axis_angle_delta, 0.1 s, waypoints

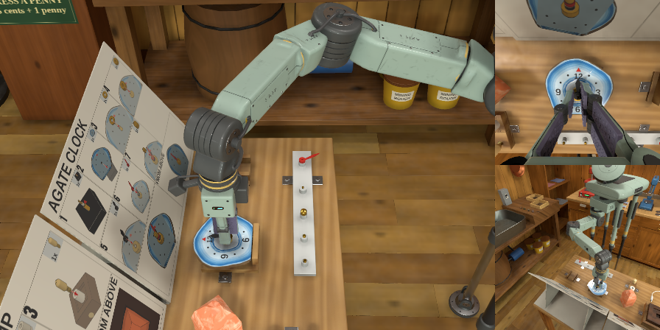R 654 427 61, 1 1 -100, 33 -94 0, 11. Camera 347 964 899, 29 -62 -73, -93 -37 -5

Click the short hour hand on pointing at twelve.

position: 0.0 0.0 0.3; rotation: -0.30 0.38 -0.87 0.9; gripper: 0.7
